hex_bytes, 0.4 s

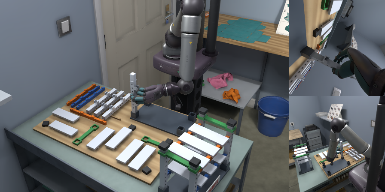R -62 818 1244, -83 18 53, -54 0 -84, 15, tips 15 32 124, 24 62 125, 6 62 125, -10 43 56, -22 42 51. Base. Camera 969, -1 55 83, 100 2 0

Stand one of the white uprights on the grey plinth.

835801808800800800FEA7F676783280983E81780084C821800800800800800800800800800
